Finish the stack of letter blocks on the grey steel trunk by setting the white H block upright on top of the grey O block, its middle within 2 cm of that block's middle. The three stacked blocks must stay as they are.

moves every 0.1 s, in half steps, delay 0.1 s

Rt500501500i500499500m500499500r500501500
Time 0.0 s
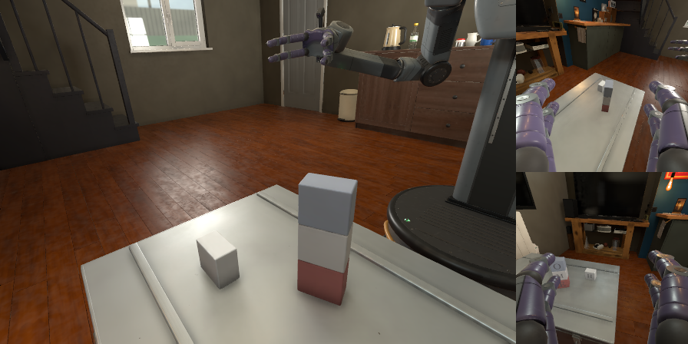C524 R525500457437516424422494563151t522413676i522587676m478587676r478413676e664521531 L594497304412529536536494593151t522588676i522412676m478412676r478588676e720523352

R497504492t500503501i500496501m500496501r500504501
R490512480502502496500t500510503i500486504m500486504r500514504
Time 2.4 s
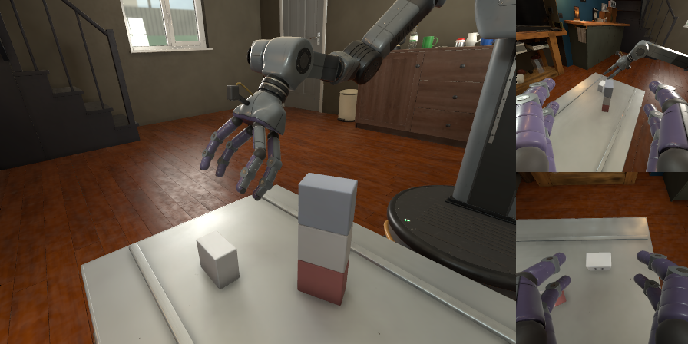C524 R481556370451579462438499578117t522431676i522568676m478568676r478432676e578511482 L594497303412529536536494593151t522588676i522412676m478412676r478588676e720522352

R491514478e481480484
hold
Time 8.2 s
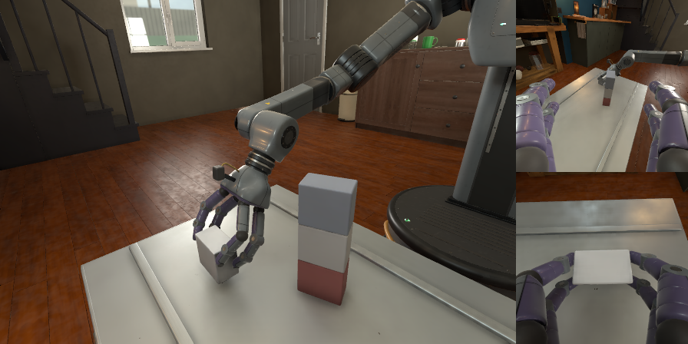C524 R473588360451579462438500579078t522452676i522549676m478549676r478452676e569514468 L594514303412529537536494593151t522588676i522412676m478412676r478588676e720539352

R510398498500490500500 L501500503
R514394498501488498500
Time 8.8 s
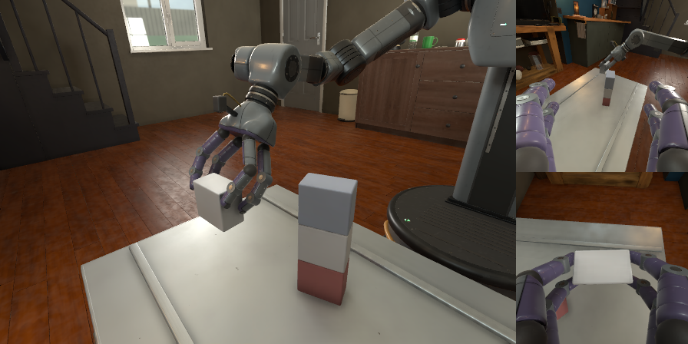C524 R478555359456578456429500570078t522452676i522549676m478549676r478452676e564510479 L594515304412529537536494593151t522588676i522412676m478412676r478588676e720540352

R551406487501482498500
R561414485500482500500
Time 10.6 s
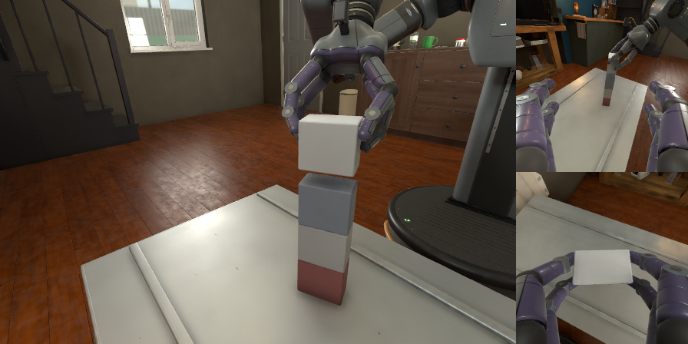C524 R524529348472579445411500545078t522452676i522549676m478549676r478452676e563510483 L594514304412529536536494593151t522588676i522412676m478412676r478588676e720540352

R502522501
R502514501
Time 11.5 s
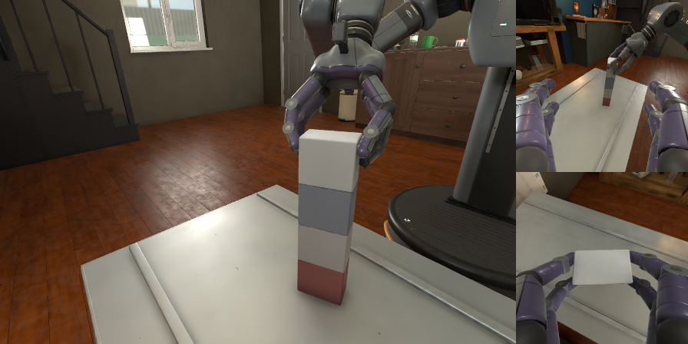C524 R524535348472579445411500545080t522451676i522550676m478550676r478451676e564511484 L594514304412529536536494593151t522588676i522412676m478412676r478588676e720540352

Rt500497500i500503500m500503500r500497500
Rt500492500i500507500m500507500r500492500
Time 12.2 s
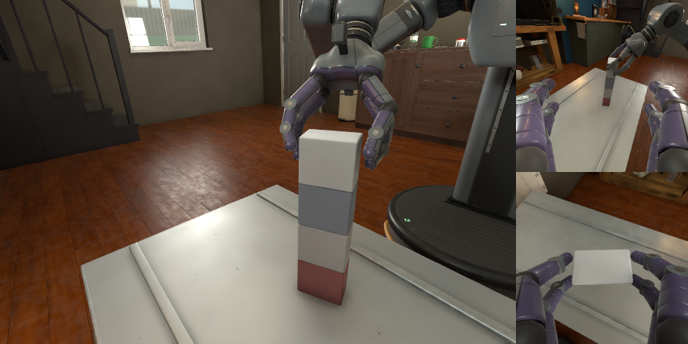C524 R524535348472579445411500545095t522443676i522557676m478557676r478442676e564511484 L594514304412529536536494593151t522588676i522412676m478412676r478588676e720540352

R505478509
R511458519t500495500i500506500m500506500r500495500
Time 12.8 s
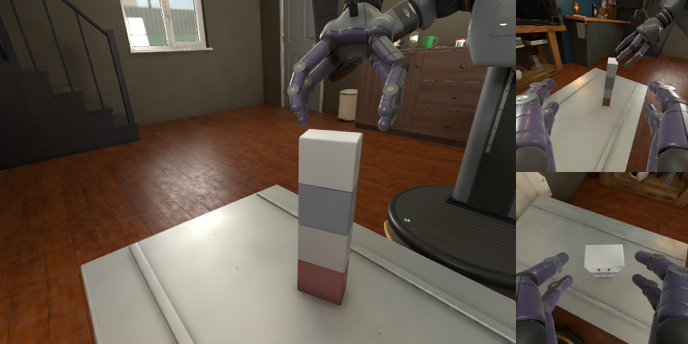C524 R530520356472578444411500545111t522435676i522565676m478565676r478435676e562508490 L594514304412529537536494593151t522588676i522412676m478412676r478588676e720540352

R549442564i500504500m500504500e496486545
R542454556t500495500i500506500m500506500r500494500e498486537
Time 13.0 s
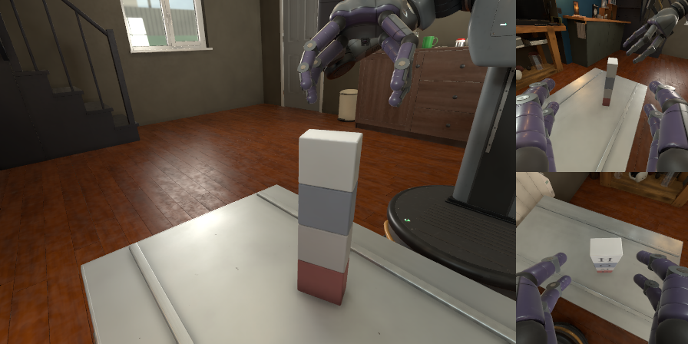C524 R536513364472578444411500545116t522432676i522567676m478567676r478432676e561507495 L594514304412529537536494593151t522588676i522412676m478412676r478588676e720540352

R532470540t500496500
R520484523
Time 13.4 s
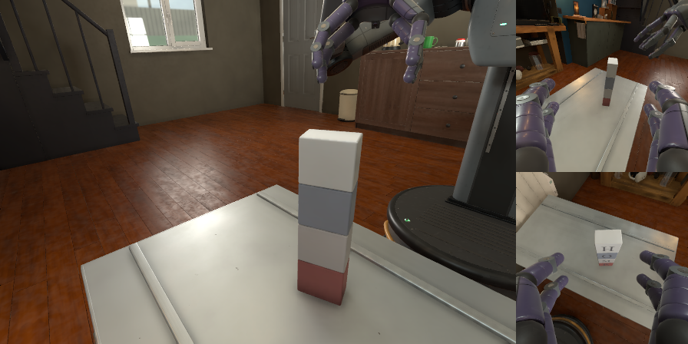C524 R542507371472578445411500545125t522428676i522572676m478572676r478428676e561504502 L594514304412529537536494593151t522588676i522412676m478412676r478588676e720540352

hold
hold
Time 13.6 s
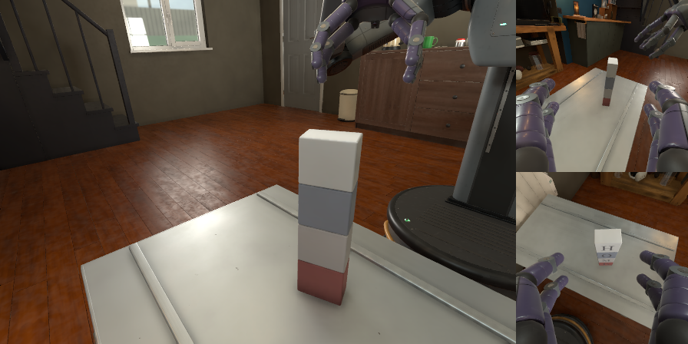C524 R542507371472579445411500545125t522428676i522572676m478572676r478428676e561504502 L594514304412529536536494593151t522588676i522412676m478412676r478588676e720540352

hold
hold
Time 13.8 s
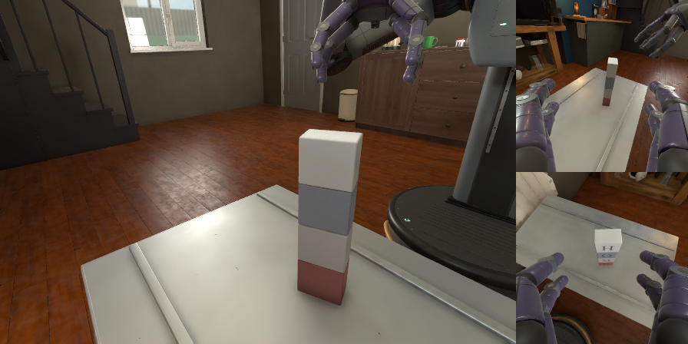C524 R542507371472579445411500545125t522428676i522572676m478572676r478428676e561504502 L594514304412529536536494593151t522588676i522412676m478412676r478588676e720540352

hold
hold
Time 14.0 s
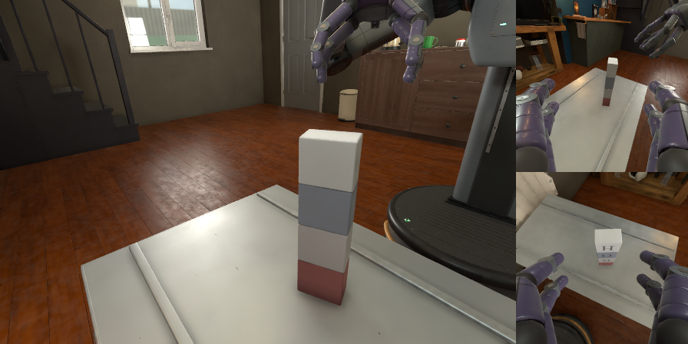C524 R542507371472579445411500545125t522428676i522572676m478572676r478428676e561504502 L594514304412529536536494593151t522588676i522412676m478412676r478588676e720540352

hold
hold
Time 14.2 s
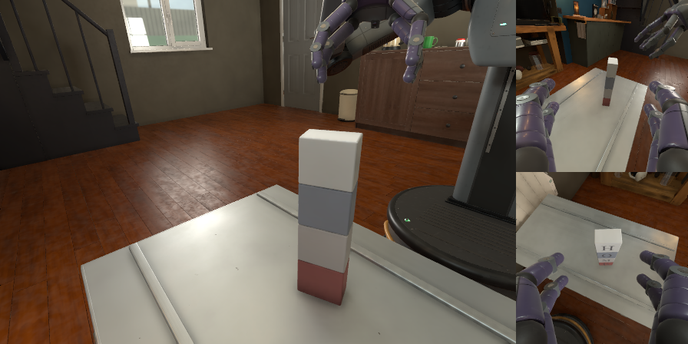C524 R542507371472579445411500545125t522428676i522572676m478572676r478428676e561504502 L594514304412529536536494593151t522588676i522412676m478412676r478588676e720540352

done
